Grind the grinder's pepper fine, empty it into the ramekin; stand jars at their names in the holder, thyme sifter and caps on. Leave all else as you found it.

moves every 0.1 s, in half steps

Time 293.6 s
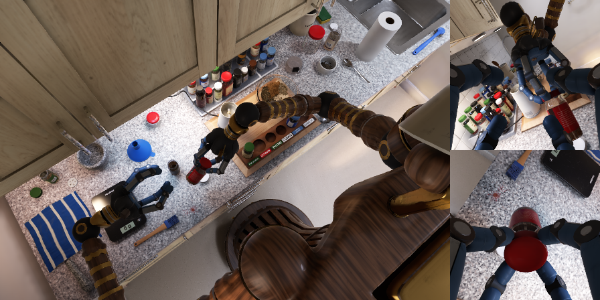C570 R485777338448577463454512588046t500468677i533502678m500534678r467502678e607766396 L448750314580500560558475423077t500548679i548500679m500452679r451500679e451740185

R541466532494478539500 L540498528
R540466534495478542500 L538498527
R541466532495480542500 L539498525
R539466532497482542500e591516469 L539498525e496506509
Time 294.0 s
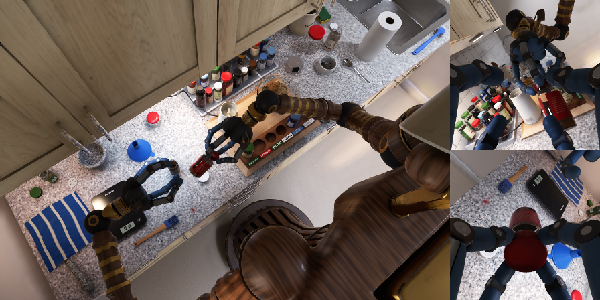C570 R492770344436560453441500580046t500468677i533502678m500534678r467502678e631773389 L455750320580500560559475423077t500548679i548500679m500452679r451500679e452743187

R539466532499482543500e586506476 L539498525e493504510
R542464535498484545500e581512463 L540498528e496508514
R543464536499486548500e572522444 L542498529e498510514
R543464536500488550500 L544498530e496510514
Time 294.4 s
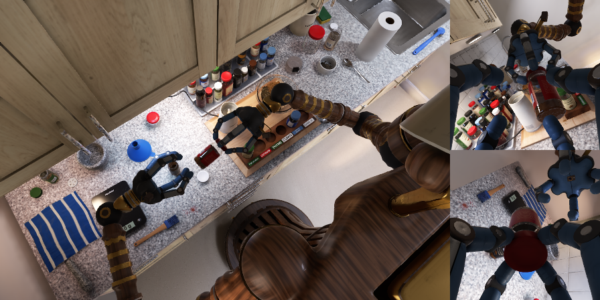C570 R501760352424532444436475573046t500468677i533502678m500534678r467502678e649776380 L465750327580500560558475423077t500548679i548500679m500452679r451500679e451744189

R544462534501490553500 L544498530
R541464532503492549500 L540498528
R536468528501494544500 L536498524
R526478520501496533500 L527500518
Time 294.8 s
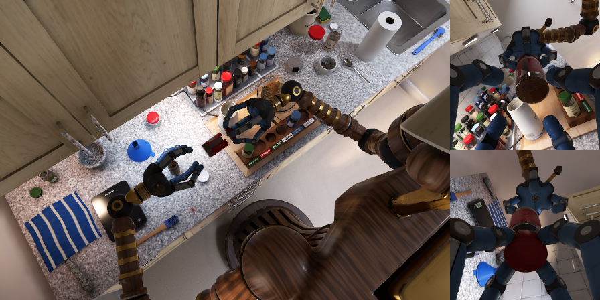C570 R509752359420505440445453570046t500468677i533502678m500534678r467502678e656783364 L473750333580500560558475423077t500548679i548500679m500452679r451500679e451747191

R519486512501498522500 L519500510
R510492507500498511500 L511498505
Rt501527485i458503473
Rt501527485 L504498500
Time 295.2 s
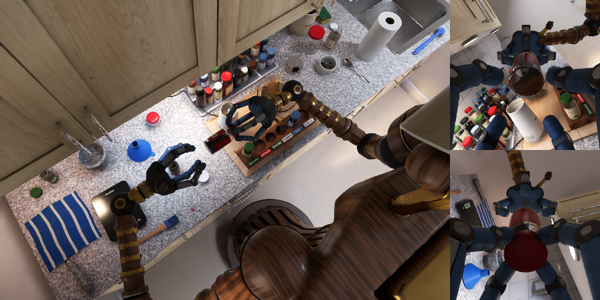C570 R510750360420500440448449569046t500468677i533502678m500534678r467502678e655785359 L474750334580500560559475423077t500548679i548500679m500452679r451500679e451748192

Rt501527485
Rt501527485i457503473
Rt501527485
Rt501527485
